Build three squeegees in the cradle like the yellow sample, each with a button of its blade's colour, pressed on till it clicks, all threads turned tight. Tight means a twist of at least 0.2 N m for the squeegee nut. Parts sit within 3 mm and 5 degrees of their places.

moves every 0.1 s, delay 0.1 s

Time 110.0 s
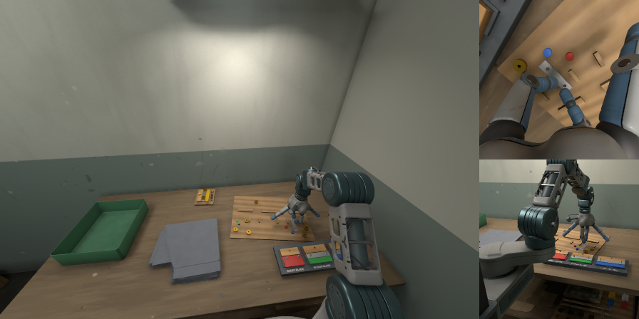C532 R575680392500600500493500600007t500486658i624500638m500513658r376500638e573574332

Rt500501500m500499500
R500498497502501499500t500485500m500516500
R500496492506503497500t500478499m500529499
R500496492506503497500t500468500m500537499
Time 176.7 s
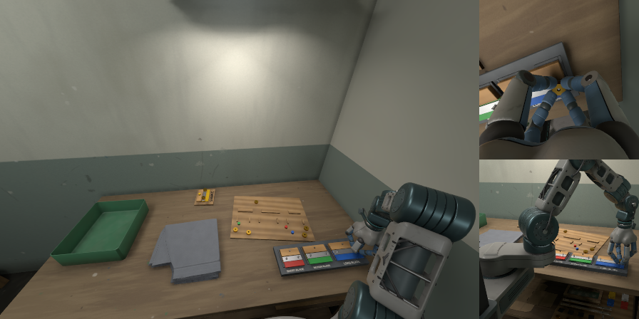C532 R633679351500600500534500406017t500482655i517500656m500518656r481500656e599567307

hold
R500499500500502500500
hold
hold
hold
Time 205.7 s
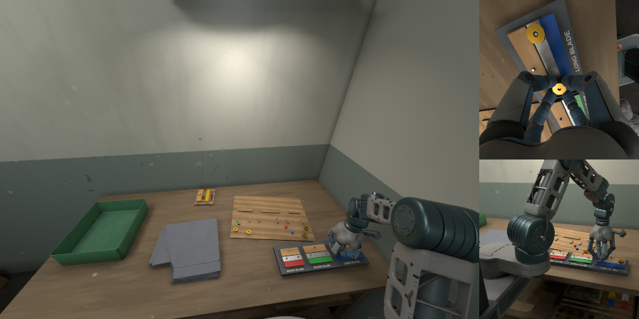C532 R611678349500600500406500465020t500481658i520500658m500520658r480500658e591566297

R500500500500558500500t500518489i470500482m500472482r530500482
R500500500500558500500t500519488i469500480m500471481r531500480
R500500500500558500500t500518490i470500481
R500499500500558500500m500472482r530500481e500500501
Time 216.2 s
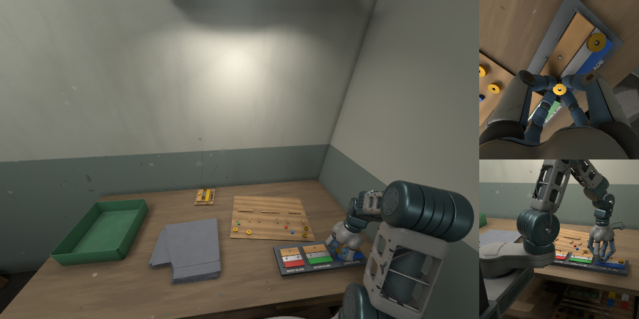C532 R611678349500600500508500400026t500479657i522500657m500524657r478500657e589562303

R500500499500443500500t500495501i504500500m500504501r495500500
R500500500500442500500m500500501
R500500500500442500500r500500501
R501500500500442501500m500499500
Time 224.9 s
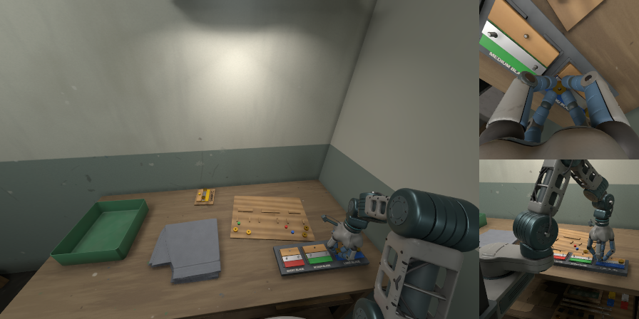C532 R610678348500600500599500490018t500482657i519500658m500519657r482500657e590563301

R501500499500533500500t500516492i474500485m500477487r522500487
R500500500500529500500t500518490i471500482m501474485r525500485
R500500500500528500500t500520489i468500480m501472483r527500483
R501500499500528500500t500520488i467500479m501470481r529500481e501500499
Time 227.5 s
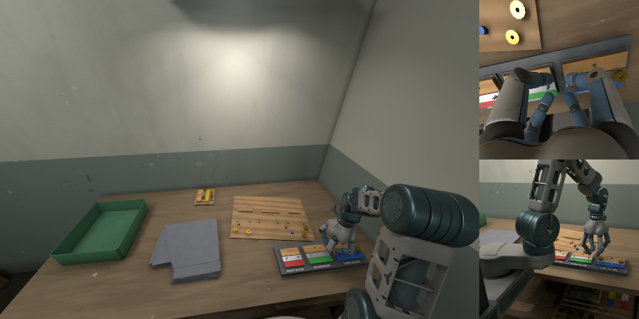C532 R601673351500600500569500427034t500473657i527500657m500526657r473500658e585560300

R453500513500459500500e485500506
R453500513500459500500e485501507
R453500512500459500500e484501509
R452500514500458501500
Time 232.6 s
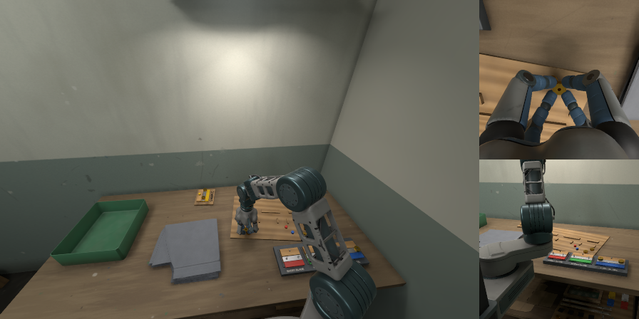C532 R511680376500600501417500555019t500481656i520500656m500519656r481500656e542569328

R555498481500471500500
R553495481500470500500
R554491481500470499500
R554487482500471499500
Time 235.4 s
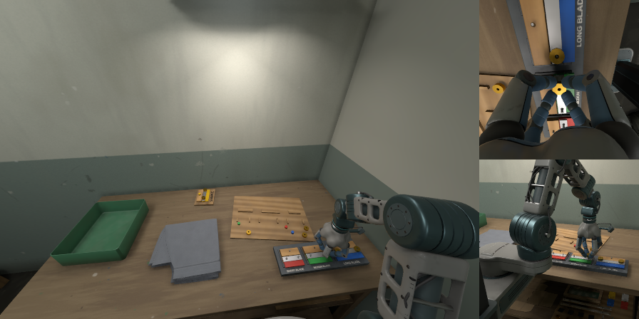C532 R597677347500600500431500427019t500481656i519500656m500519656r482500656e585562296

R500504500
hold
Ri485499492m501484492r515499492
Ri485499492m501484492r515499492
Ri485499492m501484492r515499492
Ri485499492m501484492r515499492
R500500500500503500500t500514493i477499487m501477487r523499487
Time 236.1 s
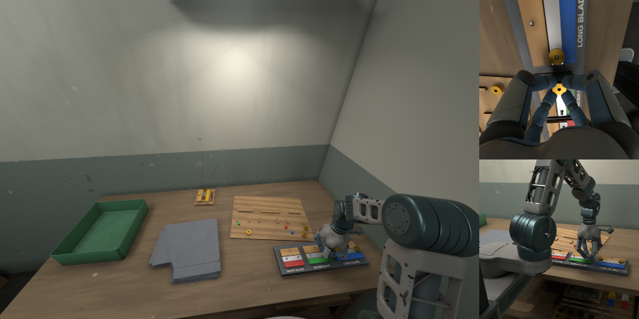C532 R597678347500600500431500427018t500481656i519500656m500519656r482500656e585562297

R500500500500508500500t500517491i474499484m501473483r526499484
R500500500500517500500i473499484m501473483r527499484
R500500500500526500500i474499484m501473483r527499484
R500500500500537500500t500517491i474499484m501473483r526499484
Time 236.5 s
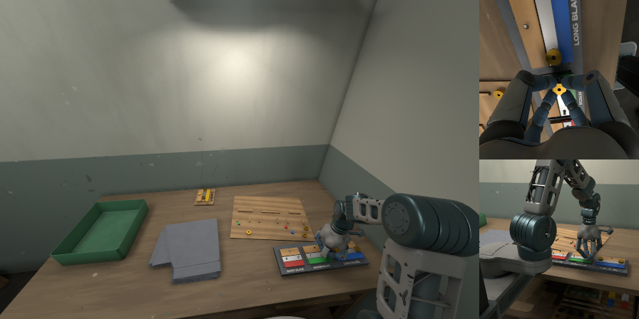C532 R597678347500600500419500441017t500482656i519500656m500518656r482500656e585562297

R500500500500549500500i474499484m501473483r526499484
R500500500500556500500
R500500500500559500500
R500500500500559500500i474499484m501473483r526499484
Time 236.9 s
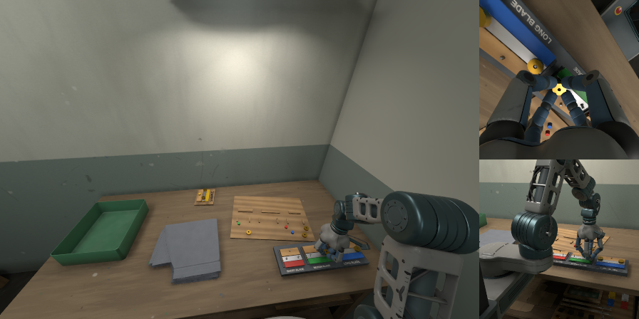C532 R597678347500600500400500498017t500482656i519500656m500518656r482500656e585562298

R500500500500559500500i474499484m501473483r526499484e499499500
R500500500500559500500i474499484m501473483r526499484
R500500500500559501500i474499484m501473483r526499484
R500500500500559501500i474499484m501473483r526499484
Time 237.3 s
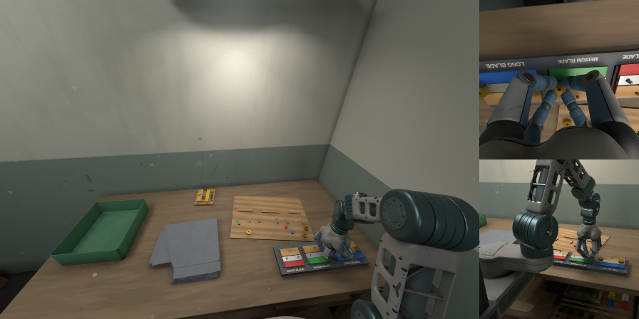C532 R597678347500600500443500582017t500482656i519500656m500518656r482500656e584561299

R500500500500559500500i474499484m501473483r526499484
R500500500500559500500i474499484m501473483r526499484
R500500500500559500500i474499484m501473483r526499484e500500501
R500500500500559500500i474499484m501473483r526499484
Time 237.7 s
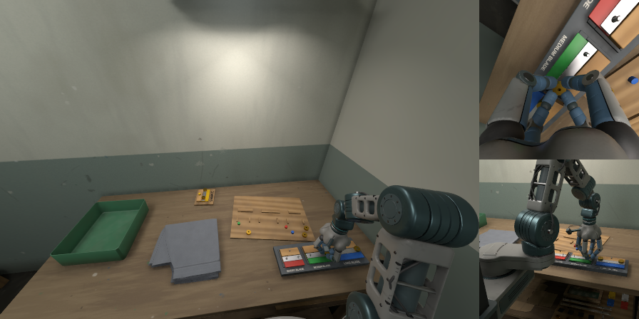C532 R597678347500600500526500597017t500482656i519500656m500518656r482500656e583560300

R500500500500559500500i474499484m501473483r526499484
R499500500500559500500i474499484m501473483r526499484
R499500500500559500500i474499484m501473483r526499484
R500500500500559500500i474499484m501473483r526499484
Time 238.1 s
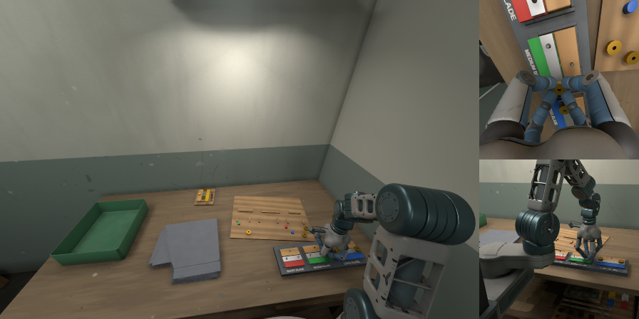C532 R596678347500600500590500543017t500482656i519500656m500518656r482500656e582559301

R500500500500559500500i474499484m501473483r526499484
R500500500501560500500i474499484m501473483r526499484e498499501
R500500500500560500500i474499484m501473483r526499484
R500500500500559500500i474499484m501473483r526499484
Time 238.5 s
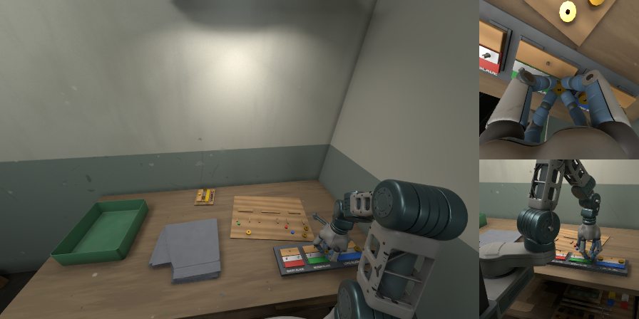C532 R596678347500600500591500458017t500482656i519500656m500518656r482500656e581559302

R499500500500559500500i474499484m501473483r526499484
R500500500500559500500i474499484m501473483r526498484
R500500500500559500500i474498484m501473483r526498484e497499503
R500500501500546499500i474498484m501473483r526498484
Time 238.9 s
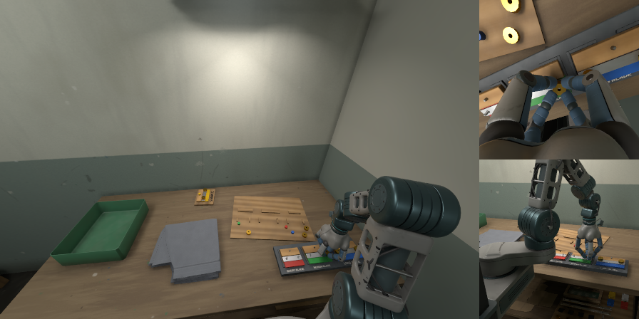C532 R596678347500600500527500404017t500482656i519500656m500518656r482500656e579558304

R500500500500523499500i474498484m501473483r526498484
Ri474498484m501473483r526498484
R500500500i473498484m501473483r526498484
Ri474498484m501473483r526498484
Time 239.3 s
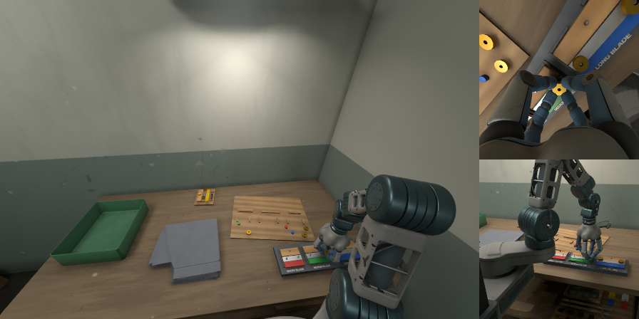C532 R596678347500600500496500400017t500482656i519500656m500518656r482500656e579558304

Rt500512494i480499489m501479488r520499489
R500500500500499500500t500504498i493500497m500493497r507500497
R500499500500496500500t500499500i501500500m500501500r499500500
R500499500500488500500t500497500i503500500m500503500r497500500
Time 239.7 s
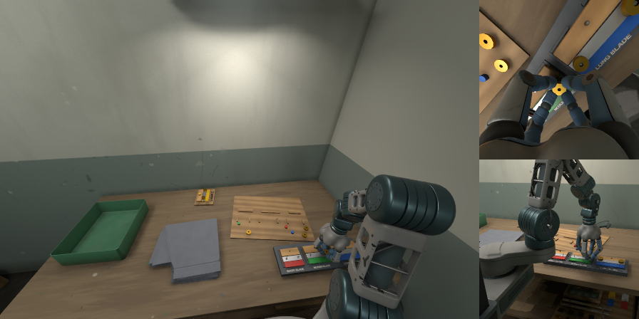C532 R596678347500600500498500400020t500481656i520500656m500519657r481500657e579558304

R500499500500478500500t500496500i504500500m500504500r496500500
R500499500500463500500
R500499500500449500500
R500500500500443500500t500499500m500502500r497500500
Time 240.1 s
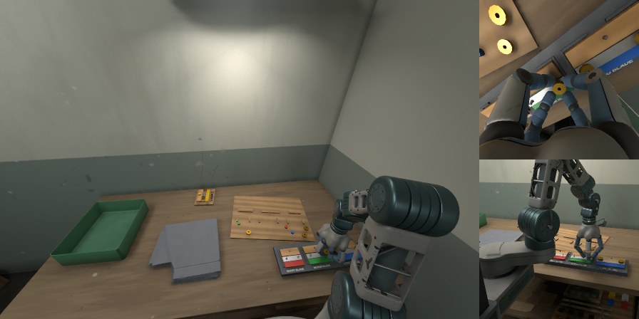C532 R597678347501600500548500412027t500477656i523500656m500523657r477500657e580558303

R500500500500441501500t500498501i502500501m500502501
R500500500500441501500t500498501i502500501m500503501r497500501e507503494
R500500500500441500500t500498501i502500501
R500500499500441500500
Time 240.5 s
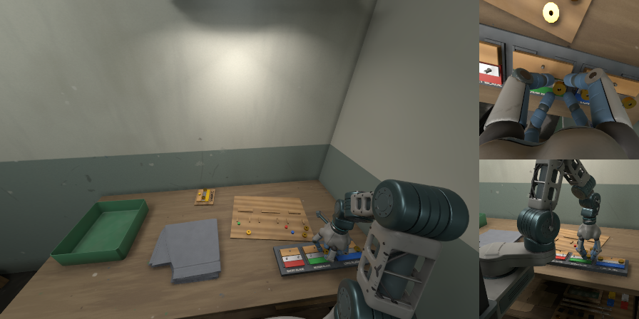C532 R596678347500600500598500480031t500475657i525500657m500525657r475500657e581559301

R500500500500441500500t500499500i501500500r499500500
R500500500500441500500i501500500
R500500500500441500500
R500500501500441500500
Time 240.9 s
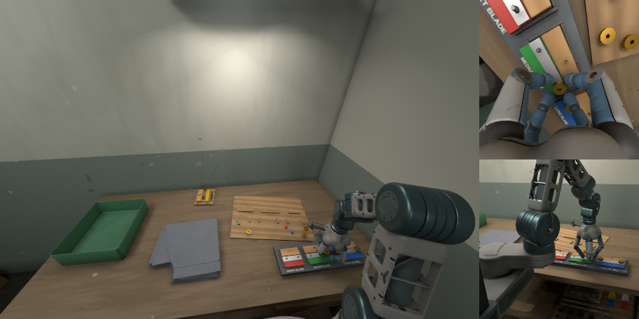C532 R596678347500600500579500562033t500474657i526500657m500526657r474500657e583559300

R500500500500441500500
R500500499500441500500
R500500500500441500500e503503495
R500500501500442500500
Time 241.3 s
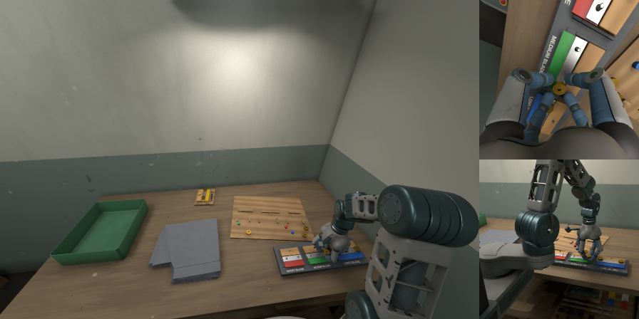C532 R597678347500600500504500600033t500474657i526500657m500526657r474500657e584560299

R500500500500442500500
R500500500500441500500
R500500500500441500500
R500499500500441500500
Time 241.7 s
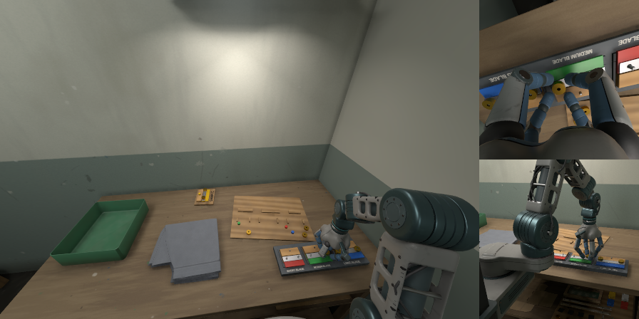C532 R597678347500600500434500575033t500474657i526500657m500526657r474500657e584561298

R500499500500441500500
R500500500500441500500
R500500500500441500500
R500500500500441500500
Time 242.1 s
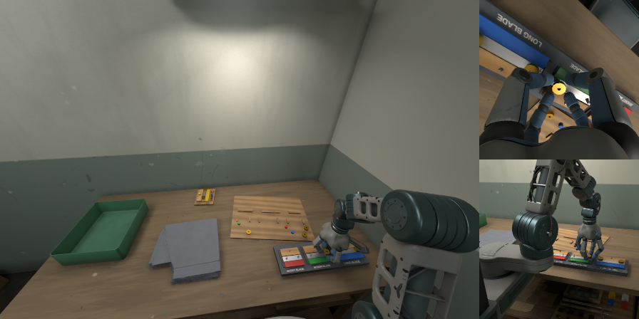C532 R596677347499600500401499487033t500474657i526500657m500526657r474500657e584561298

R500500500501441500500
R500500500501441500500e502503495
R500500500500445500500
R500500500500465500500
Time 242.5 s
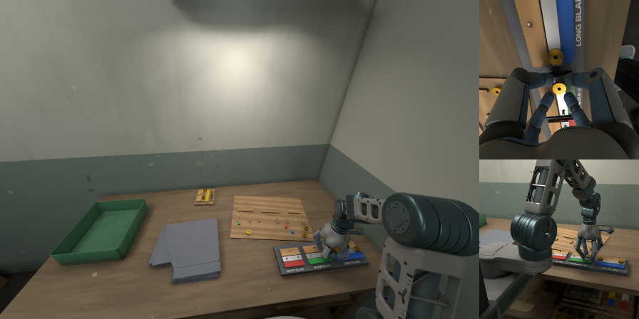C532 R597678347500600500436500423033t500474657i526500657m500526657r474500657e585562297

R499500500500487500500
hold
hold
hold
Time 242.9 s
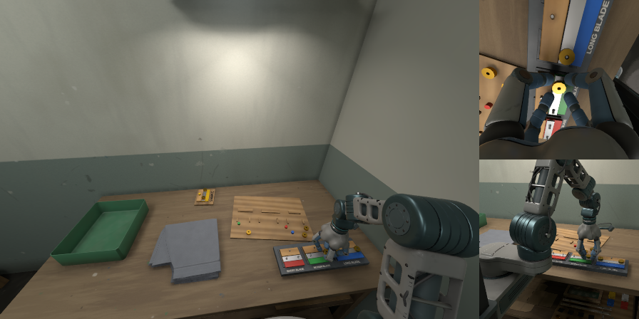C532 R596678347500600500454500411033t500474657i526500657m500526657r474500657e585562296

R501500500500501500500t500504500i495500500m500495500r505500500
R501500500500503500500
R501500500500506500500t500504500m500495500r505500500
R500500501500510500500t500504500i495500500m500495500r505500500
R500500500500517500500t500504500i495500500m500495500r505500500
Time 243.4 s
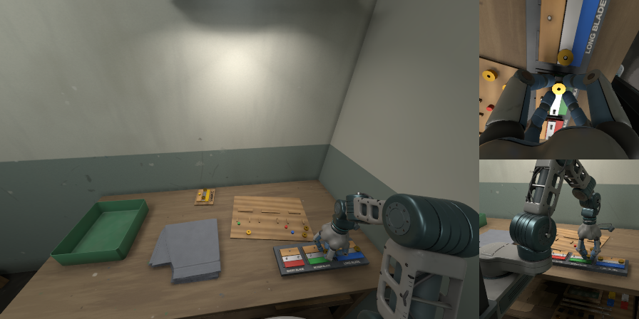C532 R597678347500600500448500414024t500478657i522500657m500521658r478500657e585562297

R500500500500526500500t500504500i498500500m500500499r500500499
R500500500500540500500t500506497i490500495m500488494r511500494
R500501500500552500500t500513493i479500488m500477487r523500487
R500500500500558499500t500518489i471500481m500469481r530500482
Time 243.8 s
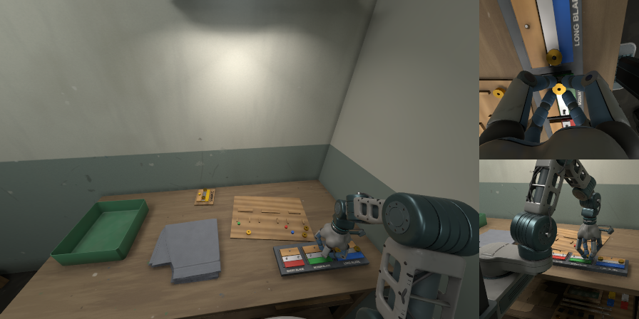C532 R597678347499600500415499447019t500481657i519500657m500519657r481500657e585562297

R500499500500559499500e499500500
R500500500500560500500
R500500500500560501500
R500500501500560500500t500516491
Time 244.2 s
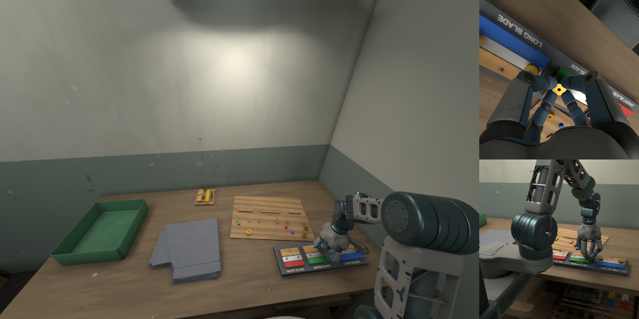C532 R597678347500600500405500531017t500483656i518500656m500518657r482500656e585561298

R500500501500559500500
R500500499500559500500
R500500500500560500500
R500500500500560500500e499500501
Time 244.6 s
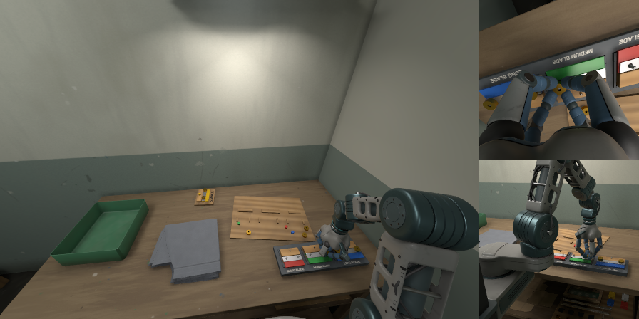C532 R597678347500600500453500588017t500483656i518500656m500518657r482500656e584561299

R500500500500559500500
R501500500500559501500
R500500500500560501500
R500500500500560500500
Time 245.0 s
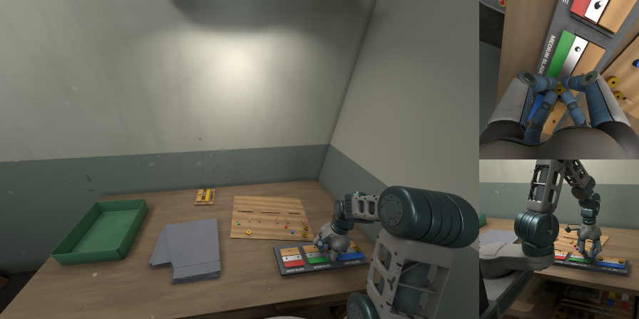C532 R597678347500600500547500588017t500482656i518500656m500518657r482500656e583560300

R500500500500559500500
R500500500500559500500e499499502
R501499500500560500500
R501499500500560500500
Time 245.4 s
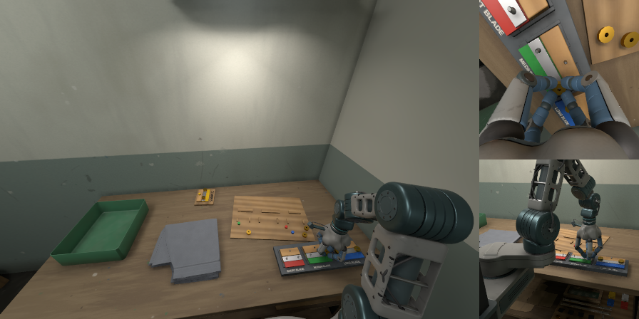C532 R597678347500600500598500520017t500482656i518500656m500518657r482500656e582559301

R500500500500559500500
R500500500500559500500
R500500500500560500500
R500500500500560500500e498499501
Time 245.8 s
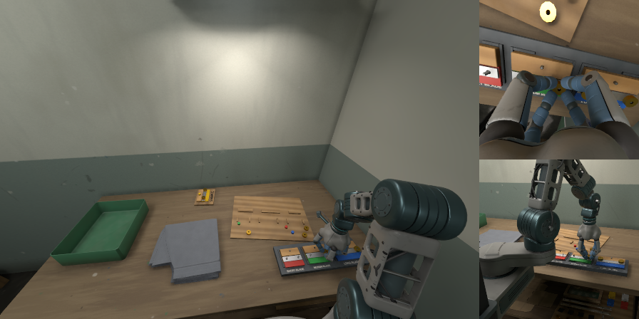C532 R597678347500600500585500447017t500482656i518500656m500518657r482500656e581558303

R500500500500559500500
R500500500500559500500
R500500500500556500500
R500500500500535500500i473501482r528501483
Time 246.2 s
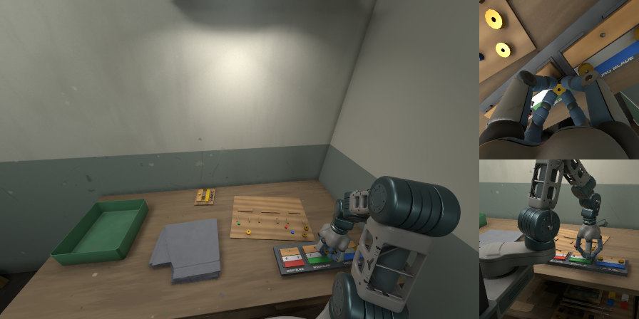C532 R597678347500600500503500400017t500482656i518500656m500518657r482500656e579558304

R500500500500513500500i473501482r527501483
Ri473501482r527501483
Ri473501483r528501483
Ri473501483r528501483
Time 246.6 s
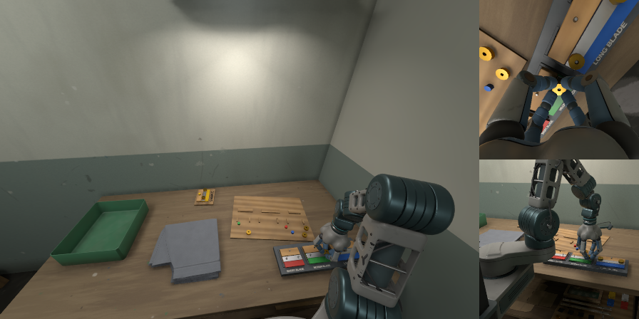C532 R597678347499600500481500402017t500482656i518500656m500518657r482500656e579558305

R500499500500499499500t500508496i485501493m500484492r515501493
R500499500500497499500t500501500i500500499m500501500r499500500
R500499500500492500500t500498500i502500500m500502500r498500500
R500500500500484500500t500496500i504500500m500504500r496500500
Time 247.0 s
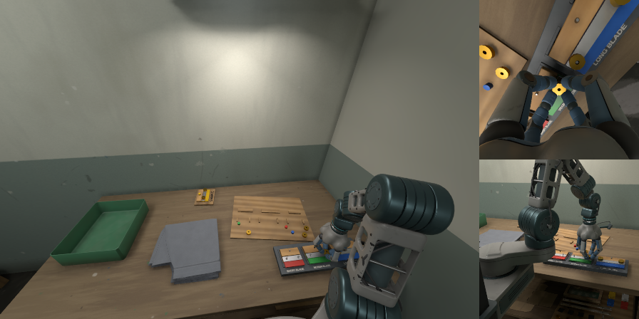C532 R597678347500600500487500401020t500481657i520500657m500520657r480500657e579558304

R500500500500471500500t500496499i504500499m500503499r496500499
R500499500500455500500i503500500
R500499500500445500500t500499500m500502500
R500500500500442500500t500498501i502500501m500503501r498500501e507502494
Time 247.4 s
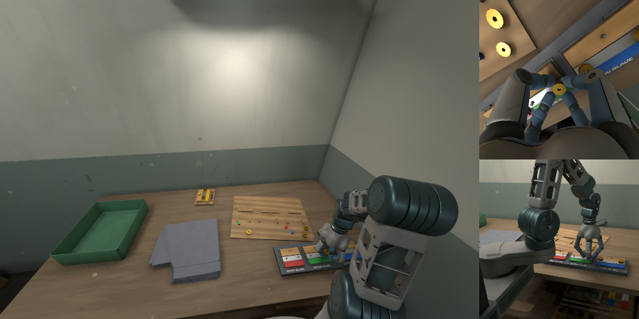C532 R597678347500600500545500411027t500477656i523500656m500523657r476500656e579558304

R500500499500441501500t500497501i503500501r498500501
R500500499500441501500t500497501
R500500500500441500500
R500500501500441500500m500501500r499500501
